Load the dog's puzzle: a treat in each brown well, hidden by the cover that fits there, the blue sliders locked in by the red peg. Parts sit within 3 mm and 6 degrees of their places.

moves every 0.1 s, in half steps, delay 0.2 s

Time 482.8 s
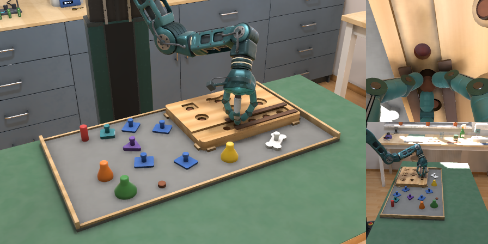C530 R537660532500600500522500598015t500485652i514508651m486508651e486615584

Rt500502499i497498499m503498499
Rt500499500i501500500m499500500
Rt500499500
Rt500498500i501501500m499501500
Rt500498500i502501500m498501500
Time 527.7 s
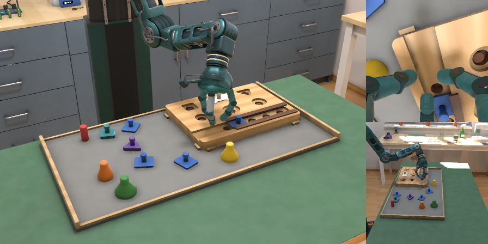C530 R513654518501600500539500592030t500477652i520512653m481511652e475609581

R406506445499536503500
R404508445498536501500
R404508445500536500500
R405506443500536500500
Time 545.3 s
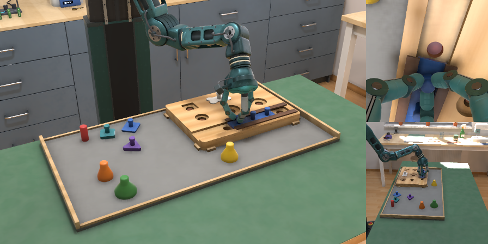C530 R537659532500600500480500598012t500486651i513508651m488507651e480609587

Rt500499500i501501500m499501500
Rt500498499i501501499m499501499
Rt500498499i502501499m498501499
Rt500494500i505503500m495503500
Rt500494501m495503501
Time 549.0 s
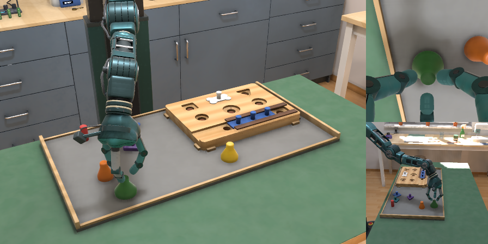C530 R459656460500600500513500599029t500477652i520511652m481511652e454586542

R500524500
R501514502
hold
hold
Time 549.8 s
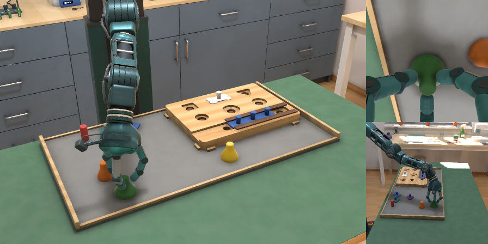C530 R459662461500600500513500599025t500480652i519511652m482510652e455584541

Rt500505500i496498500m504498500
Rt500501500i499500500m501499500
Rt500506496i491495495m509495495
Rt500513493i483490490m517490490
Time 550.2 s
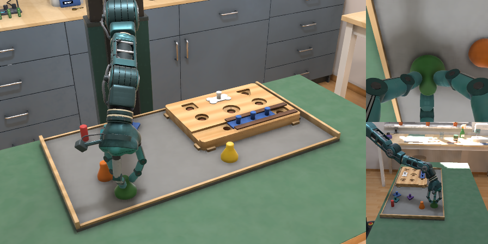C530 R459662460500600500513500599019t500484653i516509653m485509653e455584541

Rt500517491i479488487m521488486
Rt500516492
R503490503t500515492
R510474511500502500500
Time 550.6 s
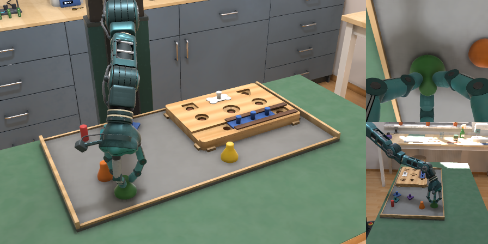C530 R459662460500600500513500599015t500485652i515509652m486508652e455584541

R526466531
R544464557500504500500
R557472577
R567478586502504499500
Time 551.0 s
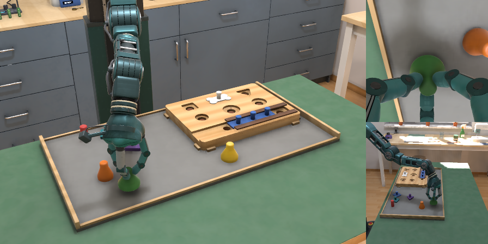C530 R465655468500600499515501599015t500485652i515509652m486508652e456593549

R570488589502506499500
R570492589
R571496591503504501500
R573496591503506501500
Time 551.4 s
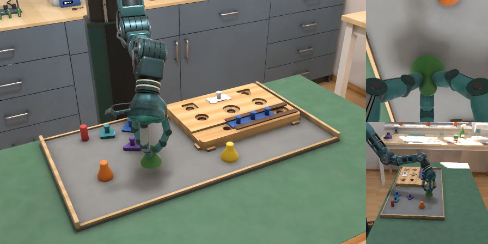C530 R478652484500600499517501598015t500485652i515509652m486508652e461604564

R573496591
R573496591502504499500
R571496591502504499500
R570496589502506499500
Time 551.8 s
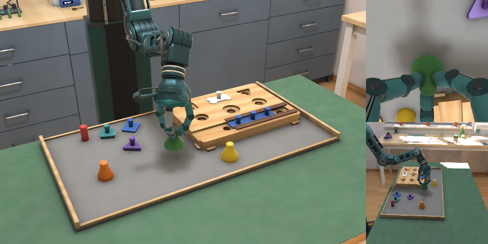C530 R493651503500600499521501598015t500485652i515509652m486508652e465610576

R570496589502506499500
R572498589
R572496589500504500500
R570496589502504499500
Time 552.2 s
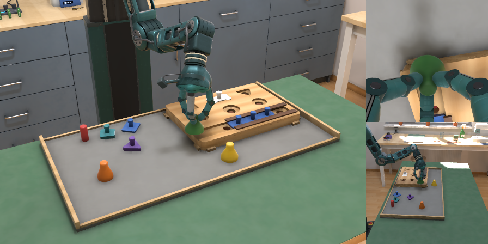C530 R507650521500600499524501597015t500485652i515509652m486508652e469612585

R570496589502506499500
R570496589
R569496586502504499500
R565498581502504499500
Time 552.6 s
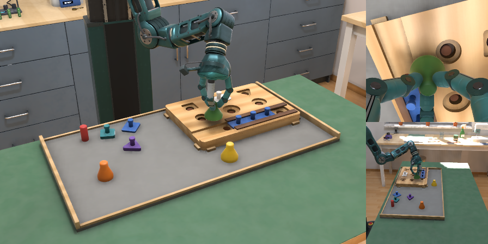C530 R522650540500600499527501596015t500485652i515509652m486508652e474612591

R553504566503504501500
R536512547
R518514526
hold
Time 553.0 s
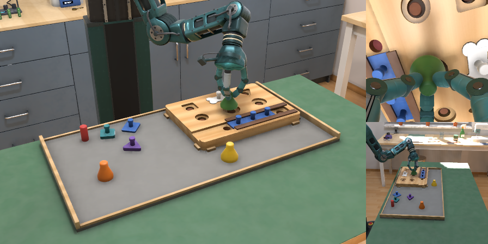C530 R533651553500600500530500595015t500485652i515509652m486508652e480610595

R503500501499500498500
R500500500m520490488
hold
R499502498
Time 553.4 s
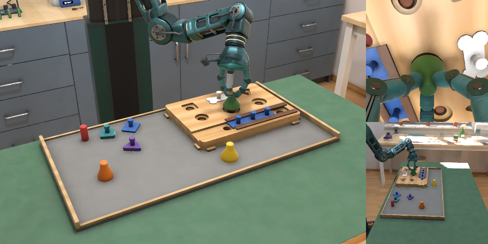C530 R534652555500600500530500595015t500485652i515509652m486508652e480611596

R501502497
R501506497
R500508500
R500510500
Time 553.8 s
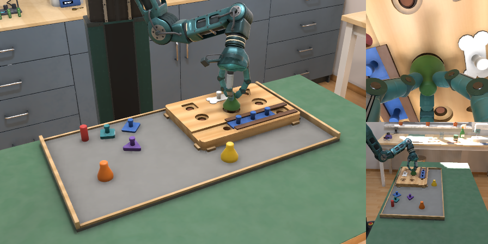C530 R534652554500600500530500595015t500485652i515509652m486508652e480610595

R500512500
R500512500
R500512500
R500508500
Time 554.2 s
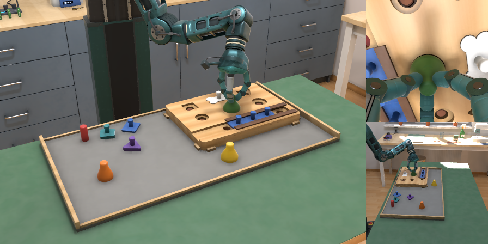C530 R534655554500600500530500595015t500485652i515509652m486508652e480611596

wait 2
R500500500t500511495i484491491m515492492
Rt500504498i494497497m505497497
Rt500499500i501500500m499500500
Rt500499500
Rt500498500i501501500m499501500
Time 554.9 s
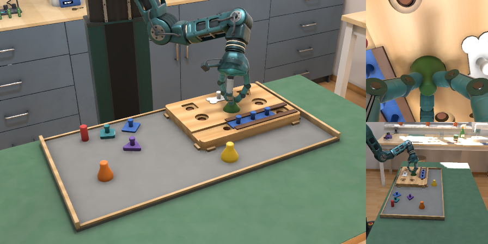C530 R534656554500600500530500595017t500484652i515509652m486508652e479611596

Rt500498500i502501500m498501500
Rt500496500i503502500m497502500
hold
Rt500497500m498501500
Rt500498500m498501500
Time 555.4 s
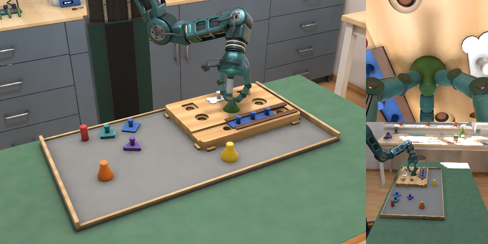C530 R534656554500600500530500595025t500480652i518511652m482510652e479611596

R500498500
R500482500t500499500
R493464498
R465462491500502500500
R432474482500504500500
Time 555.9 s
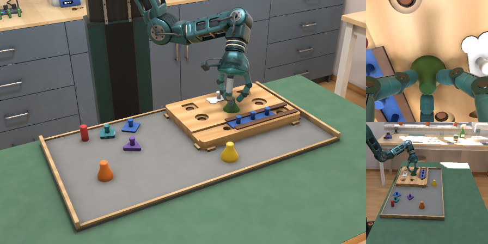C530 R534653554500600500530500595029t500477652i520511652m480511652e480611596

R406490476
R397502473501504502500
R394508472501504502500
R394508472500504500500
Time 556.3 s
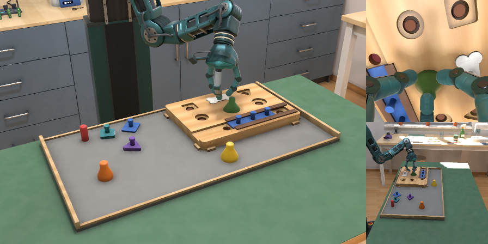C530 R520649551501600500532500595029t500477652i520511652m480511652e468615597

R394508472500504500500
R394508472501504502500
R394508472499504503500
R394508472498504501500
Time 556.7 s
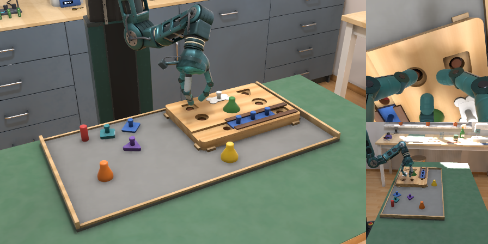C530 R498651545501600500534499594029t500477652i520511652m480511652e455617601

R394508472498504501500
R394508472499504503500
R394508472499504503500
R397508473500504500500
